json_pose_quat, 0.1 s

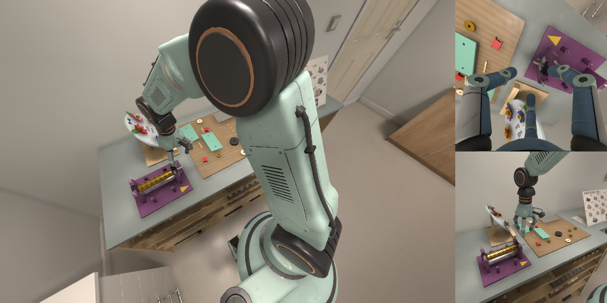R 438 194 163, 1 2 -100, 1 100 2, 60, tips 0 -35 146, 34 20 147, -34 19 146. Base. Camera 32 176 691, 50 -27 -82, -47 -88 0
{"arm": {"position": [0.438, 0.194, 0.163], "rotation": [0.003, 0.005, 1.000, 0.008], "gripper": 0.060, "thumb": [0.000, -0.035, 0.146], "index": [0.034, 0.020, 0.147], "middle": [-0.034, 0.019, 0.146]}, "base": [0.000, 0.000, 0.000]}

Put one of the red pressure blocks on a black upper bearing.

{"arm": {"position": [0.451, 0.136, 0.160], "rotation": [0.001, 0.062, 0.998, 0.004], "thumb": [0.000, -0.036, 0.146], "index": [0.034, 0.019, 0.147]}}
